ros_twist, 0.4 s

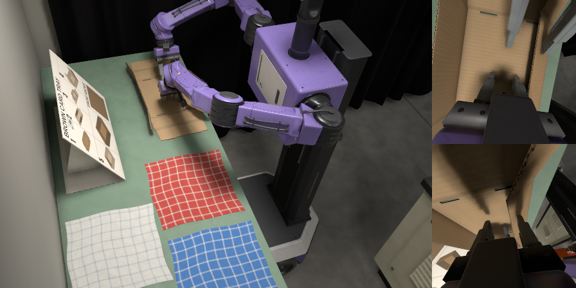R 369 -367 44, -1 50 -87, -100 -1 1, 56. L 399 -285 19, 1 -43 -90, -100 -1 -1, 40. Base. Camera 706 937 1185, -26 -60 -75, -94 33 7

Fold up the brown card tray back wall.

right_twist: {linear: {x: -0.055, y: 0.000, z: 0.037}, angular: {x: 0.00, y: 0.00, z: 0.00}}
right_gripper: {position: 0.056}
left_twist: {linear: {x: 0.001, y: 0.001, z: 0.000}, angular: {x: 0.01, y: 0.00, z: -0.01}}
left_gripper: {position: 0.040}
cmd_vel: {linear: {x: 0.000, y: 0.000}, angular: {z: 0.000}}
